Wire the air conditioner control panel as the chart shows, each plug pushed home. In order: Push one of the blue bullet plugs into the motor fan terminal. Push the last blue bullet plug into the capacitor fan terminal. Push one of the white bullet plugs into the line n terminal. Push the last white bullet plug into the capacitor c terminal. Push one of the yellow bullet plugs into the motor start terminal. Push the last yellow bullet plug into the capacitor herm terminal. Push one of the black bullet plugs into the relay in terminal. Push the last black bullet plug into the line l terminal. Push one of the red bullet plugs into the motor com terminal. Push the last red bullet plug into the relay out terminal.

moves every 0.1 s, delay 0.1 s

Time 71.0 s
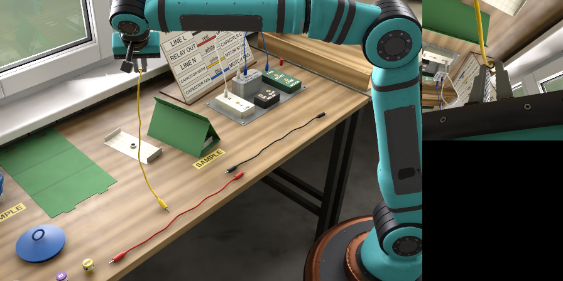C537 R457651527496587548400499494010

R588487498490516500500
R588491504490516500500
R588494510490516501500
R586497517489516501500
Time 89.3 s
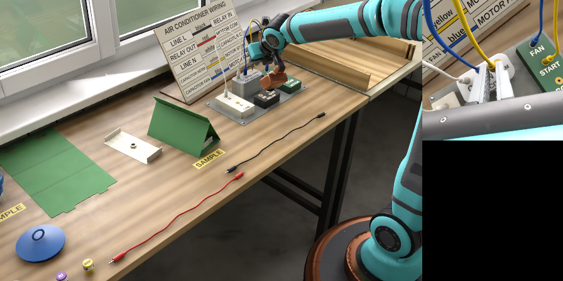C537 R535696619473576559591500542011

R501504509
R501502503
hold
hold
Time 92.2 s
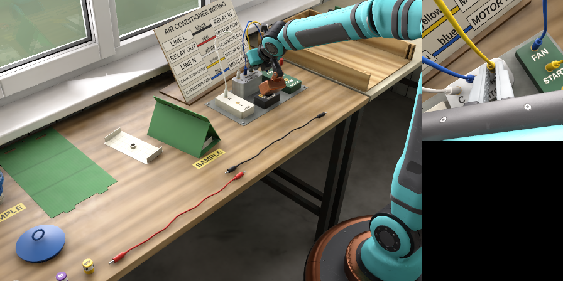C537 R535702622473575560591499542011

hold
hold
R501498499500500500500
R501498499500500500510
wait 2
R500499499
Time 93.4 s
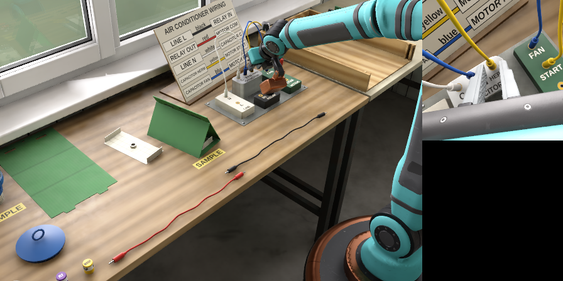C537 R537700620474575560592499540021

R521447465494525498500
R520444463492532498506
R517445464491537499500
R514448466490540500500
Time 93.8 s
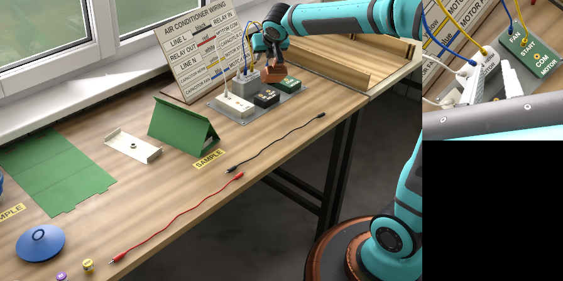C537 R543684610492580560599500514027

R511451469489542501500
R509455471489543502500
R507458473489544503500
R506461474489544505500
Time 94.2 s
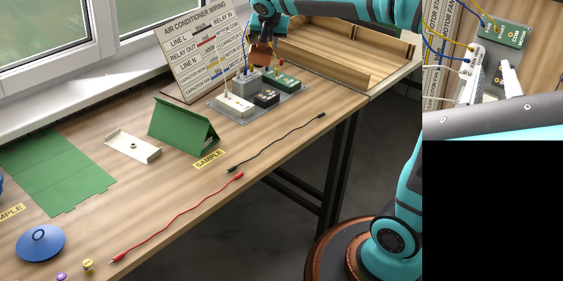C537 R546669601515586548595500470027

R506464476490544506500
R506467477491544507500
R507471479492544508500
R507475480492544509500
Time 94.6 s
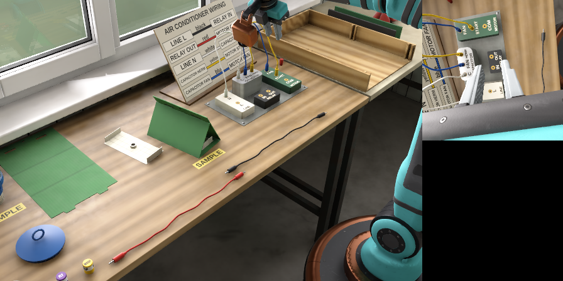C537 R548658593527592528570501429027

R507480482494544509500
R508484483495544510500
R509489485497544510500
R511493485498544511500
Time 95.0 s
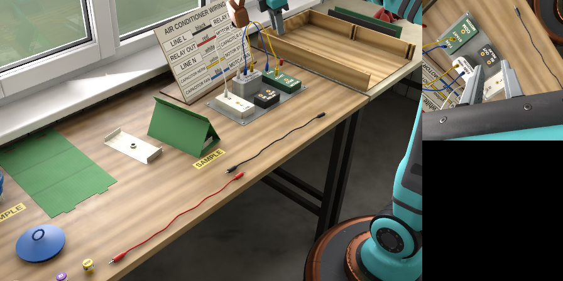C537 R550652588526596509529501404027

R512498486499544511500
R514503486500544511500
R515508486502544511500
R516512486503544511500
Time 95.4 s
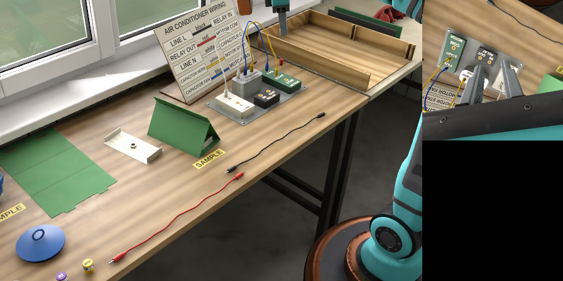C537 R554652583515599497481500402027

R517515486505544510500
R518519487506544510500
R519523487508544509500
R520526487509544508500
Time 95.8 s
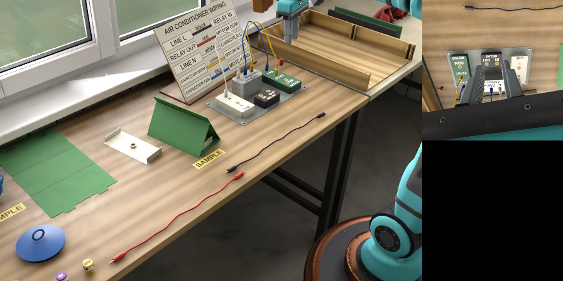C537 R560657580503600498437500422027

R520528488510543507500
R520530489510543506500
R521532490511543505500
R521535490511543504500
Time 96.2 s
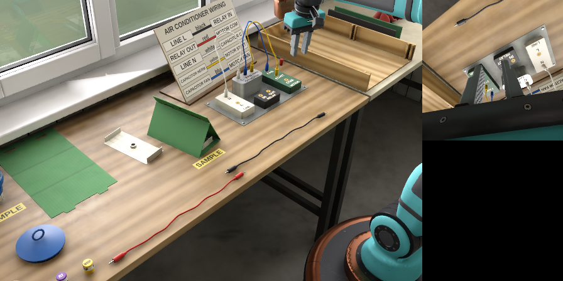C537 R567668576497599510406501466027

R521537491512543502500
R521538492512543501500
R521540493512543499500
R521541494512543498500
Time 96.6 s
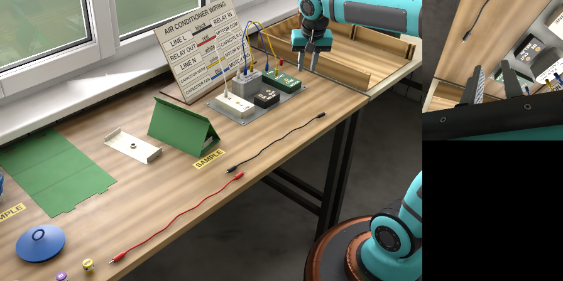C537 R572678574502598522400500507027

R521543495512543496500
R521545496511542495500
R521547498510541494500
R521547500509540494500
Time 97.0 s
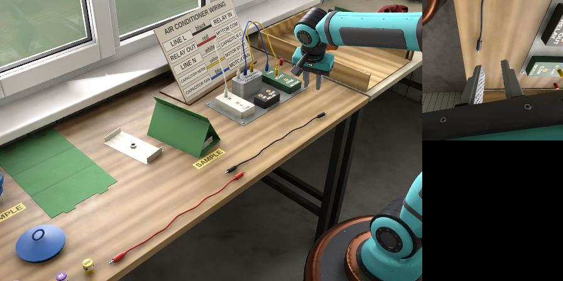C537 R579693572518594529414501551027

R518543501507534494500
R515536502506527495500
R510524502504517496500
hold
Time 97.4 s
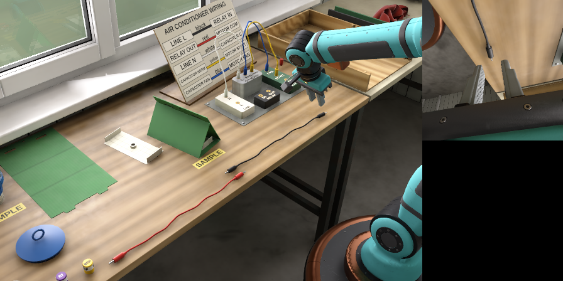C537 R584706573534590527438500578027

hold
hold
R500499499500501500500
hold
hold
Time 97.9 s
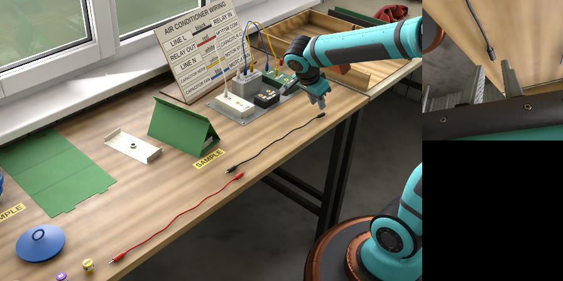C537 R585708573537589526442500581027

R504503502504499493500
R508508504509498486500
R510514506514497480500
R511518506517497477500
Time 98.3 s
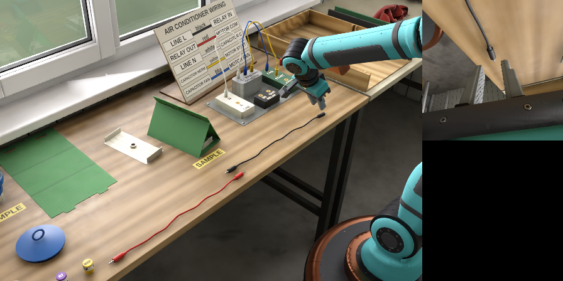C537 R586710574544584531442500581027

R509519505516497480500
R506519503513498484500
R504516502508498490500
R502513501
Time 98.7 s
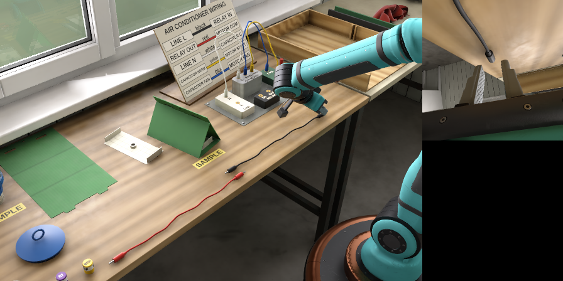C537 R589715575558569544439500580027

R501509500
R501505499500500499473
hold
hold
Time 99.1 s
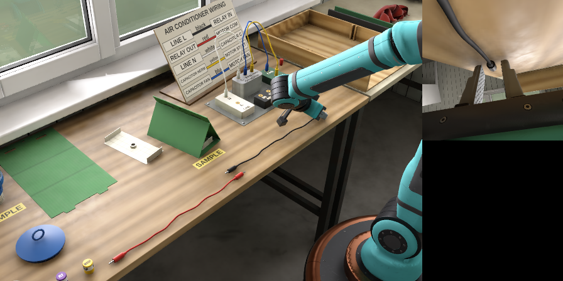C537 R589719576561564547439500579014

hold
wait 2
R498491499499501502500
R495481498498502504500
R489467497495503507500
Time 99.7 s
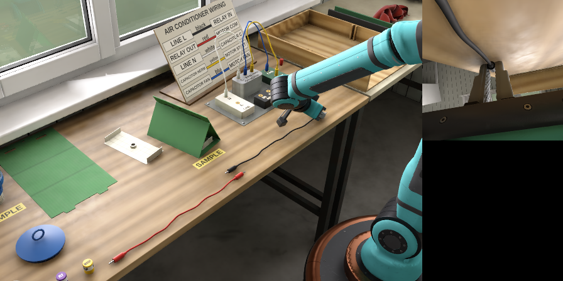C537 R589718576561565546439500579010

R482457497492504511500
R472450498489506516500
R463448501486508521500
R456450504484510526500
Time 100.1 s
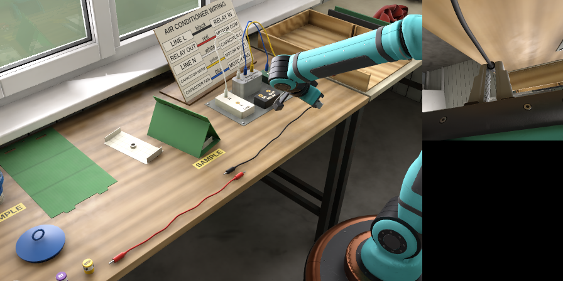C537 R584707575555574539442500582010

R452454507483511529500
R451459511483512531500
R452463516483512533500
R457469521484513535500
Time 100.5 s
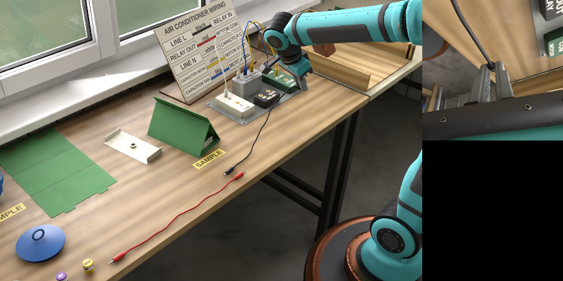C537 R567691577531594515454500589010

R464475524485513537500
R471488524486513538500
R477501522487513539500
R481516520489512539500
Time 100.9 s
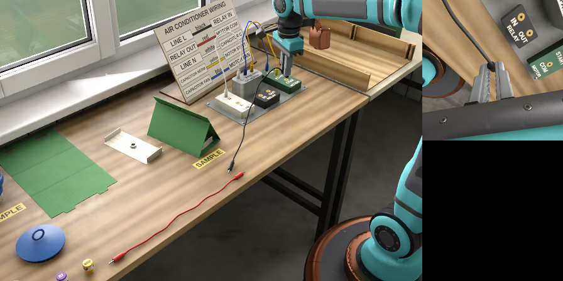C537 R557685583498600498465501594010

R484526517490512539500
R488532516492511535500
R492535516494510530500
R496532514496508523500
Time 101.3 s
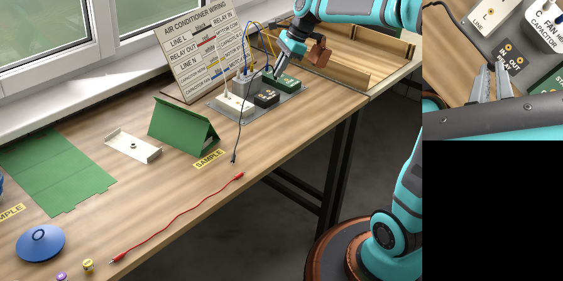C537 R551691589457590489476501597010

R499528512497506517500
R501518508
hold
hold
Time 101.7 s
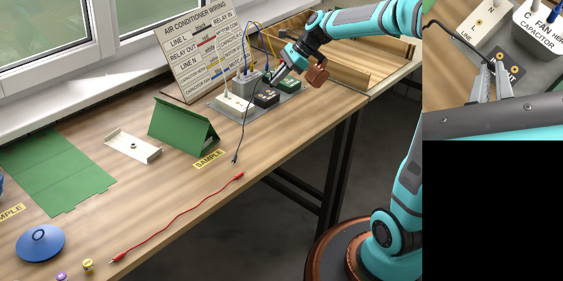C537 R549701594438577489483501599010

hold
hold
hold
hold
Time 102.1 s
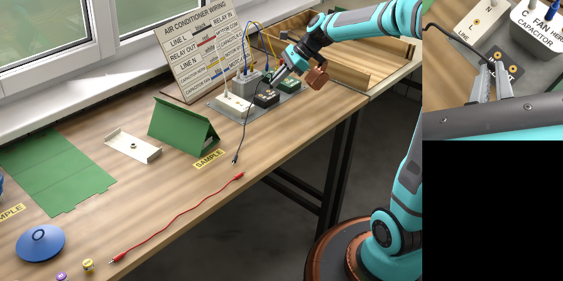C537 R550702594437577489484500599010

hold
R500499498
hold
R500499498
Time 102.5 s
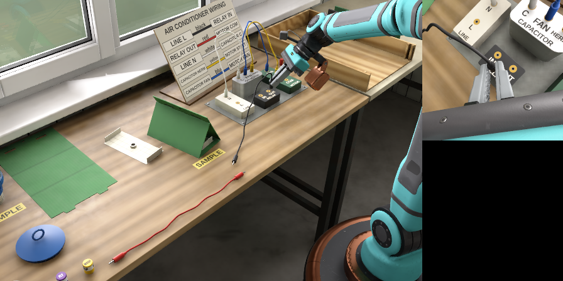C537 R550702594437577489484501599010

hold
hold
R492501500
R484504501501500500500
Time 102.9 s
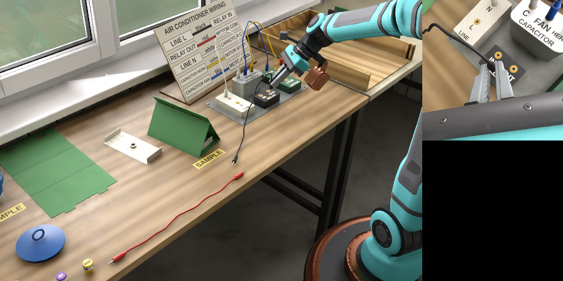C537 R549702594437577489484501599010

R478506502
R479507502
R484506501
R491505500
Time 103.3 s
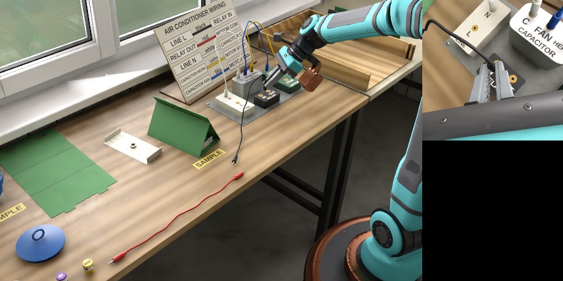C537 R544704594437577490484500599010

R496503500
hold
hold
hold
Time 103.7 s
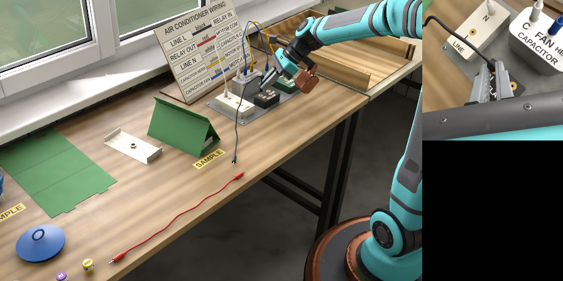C537 R542705595437577490484500599010

hold
hold
R500501499
R500504499
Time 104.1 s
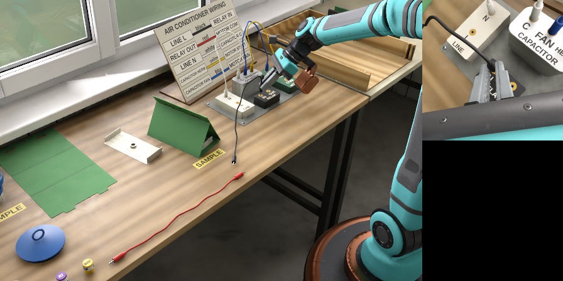C537 R541705595437577490484500599010

R500505499
R500506499
R501507499
R500507499
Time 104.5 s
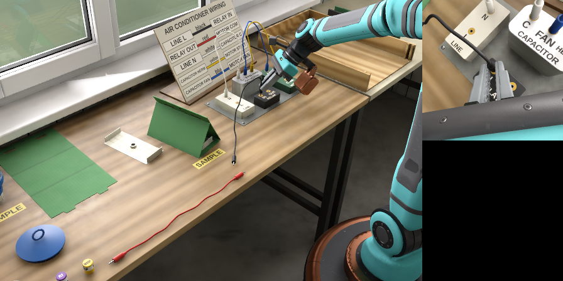C537 R541707595437577490484499599010

R500508499
R500508499
R500509499
R500510499
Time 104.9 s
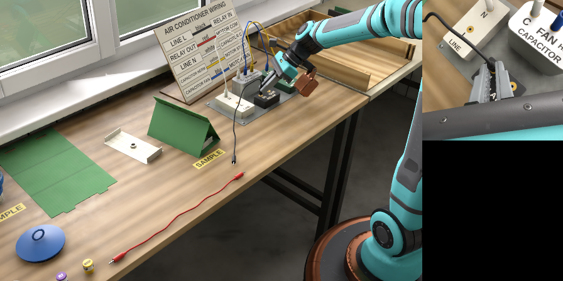C537 R542708595436576490484500599010

R500512499
R500510498
R500509498
hold
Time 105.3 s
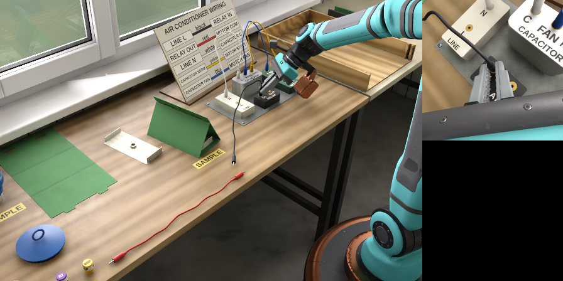C537 R542710595435576490484500599010

hold
R500503499500499499500
R500498499
R500497499500499500500
R500497499501500500500
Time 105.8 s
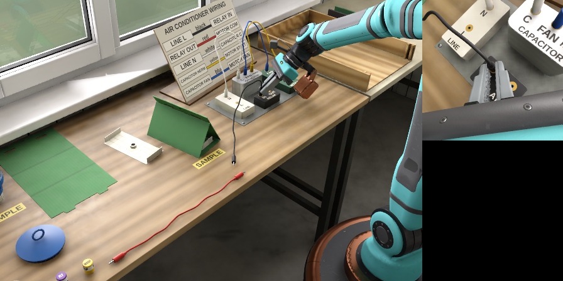C537 R542710595435575490484500599010

hold
hold
hold
R500497499500500501511
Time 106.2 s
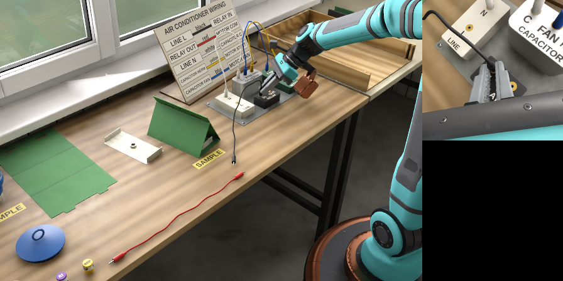C537 R542710595436576490484499599010

hold
hold
R501498499500500500500
R504494499
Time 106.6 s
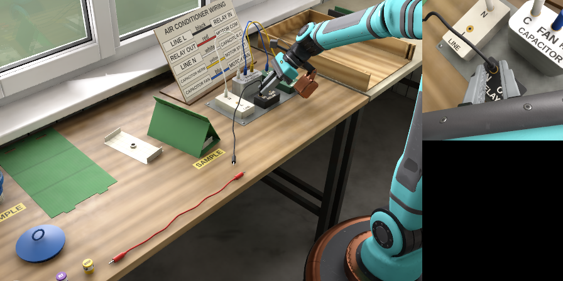C537 R541709595435575490484499599021

R511485500500498499500
R519472502501494498500
R528457504501487496500
R532447504502479493500
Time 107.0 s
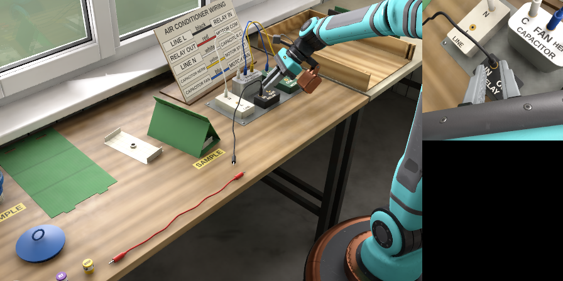C537 R545704596436576488480499598021

R532442504503472490500
R529442503505466489514
R525445502506462488500
R520450501508459488500
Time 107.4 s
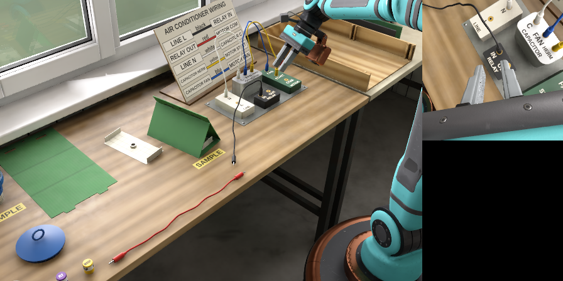C537 R555687597450583474452499588034

R515454499509458489500
R511459496510457490500
R507463494511457491500
R504467492512457493500
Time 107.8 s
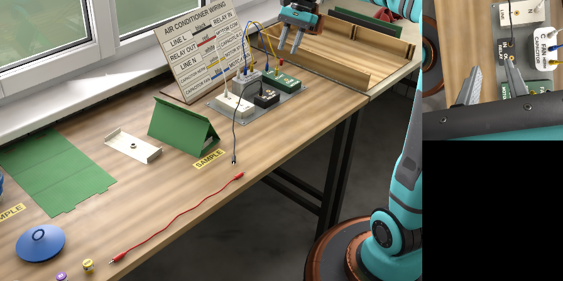C537 R559673597475591466418499557035

R501471489512457495500
R497476485512457496500
R494482481512457498500
R490488478512457499500
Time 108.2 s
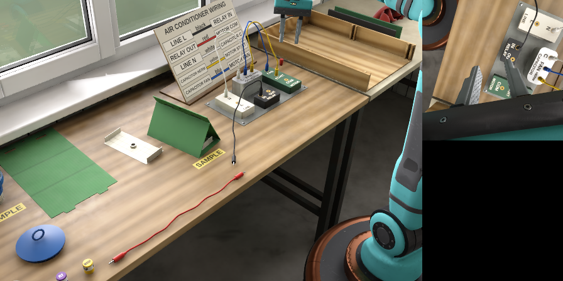C537 R559664593497596473400499507035

R487493474512457501500
R483499470512457502500
R480504466511458504500
R479509464510458505500
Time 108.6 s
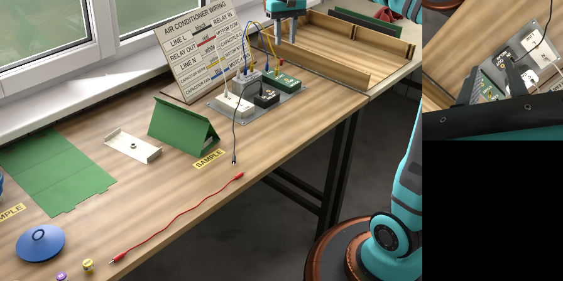C537 R555663586505599485406500466035

R478512463509458506500
R478515463508458507500
R478517462508458509500
R478518462507458510500
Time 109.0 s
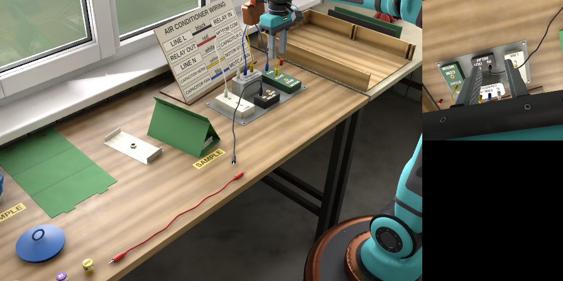C537 R547667573502600498436500424035

R478519461506458511500
R478521461504458511500
R478522461503458511500
R478524461501458511500
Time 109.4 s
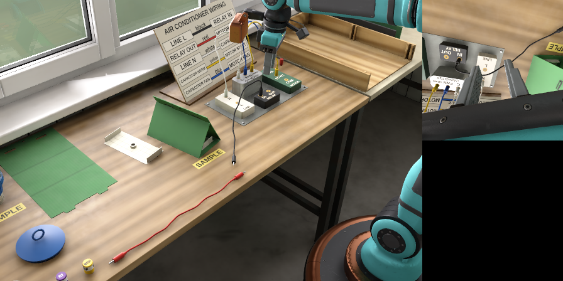C537 R540674561491600502477500403035

R478524460500458512500
R478525459499458512500
R478526459497458512500
R477528459496458511500
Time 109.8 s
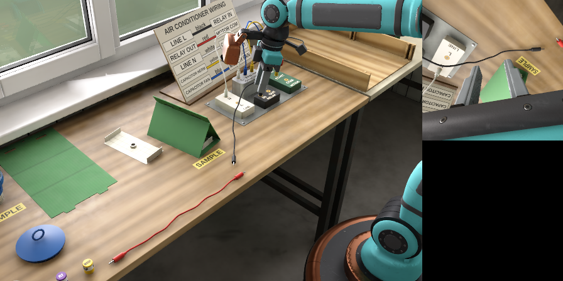C537 R534681550481598497518500402035

R477529459495458510500
R477531459494459510500
R478533459493459509500
R479536461492460508500
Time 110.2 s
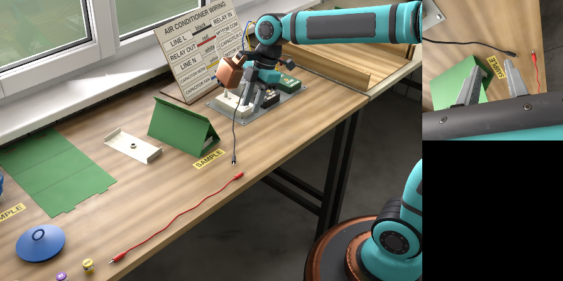C537 R526692535476595479564500424035

R480538463491461507500
R482538468491465506500
R486534475492472504500
R491526483494481503500
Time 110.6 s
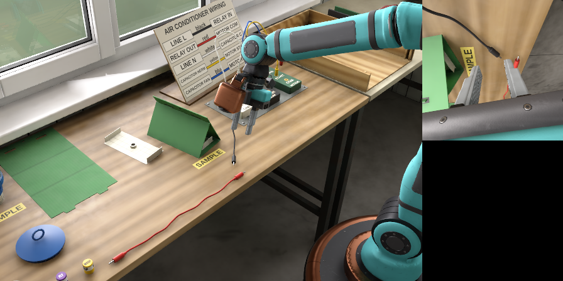C537 R520704525481591463589500454035

hold
R499506495498495501500
hold
hold
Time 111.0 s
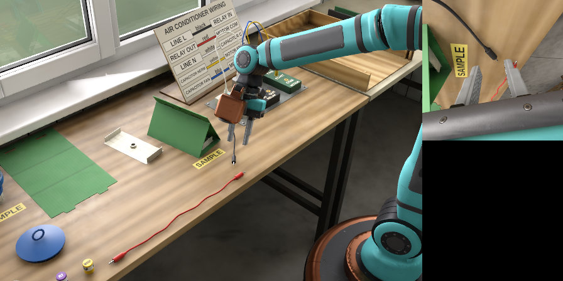C537 R519708523484589458593500463035

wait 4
R501499501
hold
R501499501
hold
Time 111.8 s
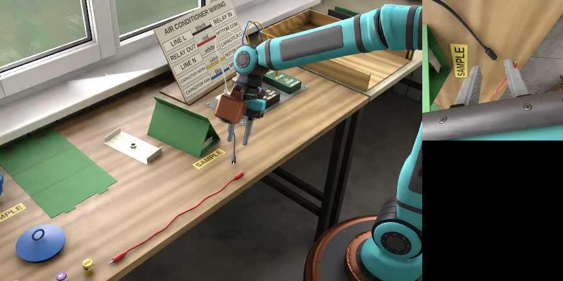C537 R519708523484589458593500463035

hold
R499503495492500503500
R497507491484500506500
R495513487477500509500
R494517487474499511500
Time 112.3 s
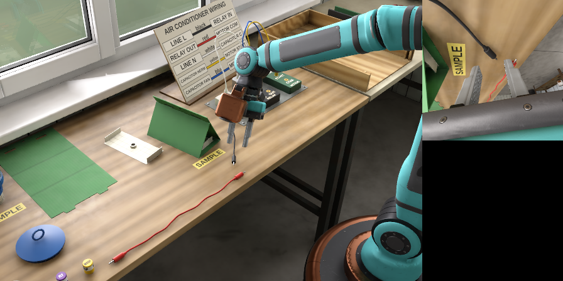C537 R518710521481584450593499463035

R496520489476499510500
R497520492481499508500
R499517496488500505500
R500513497
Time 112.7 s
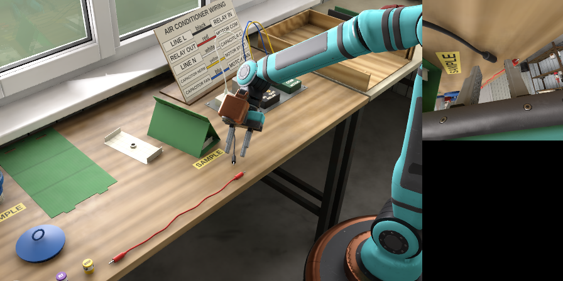C537 R516716518474567431593500465035

R501509499
R501505499499500500465
R501502500500500500500
hold
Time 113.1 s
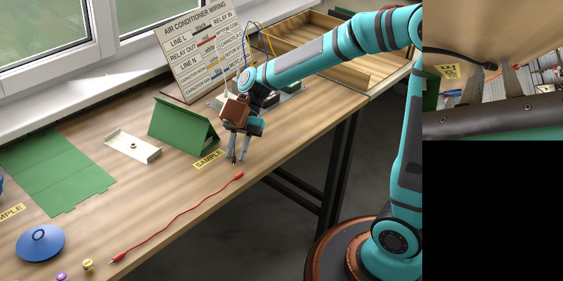C537 R516719518473564428593500464011

hold
hold
hold
R501498500
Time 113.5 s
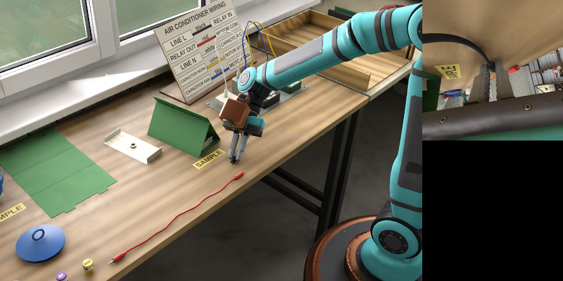C537 R516719518473564428593500464011

R503490503502501499500
R505480508504503498500
R507465515508505497500
R507452522511507496500
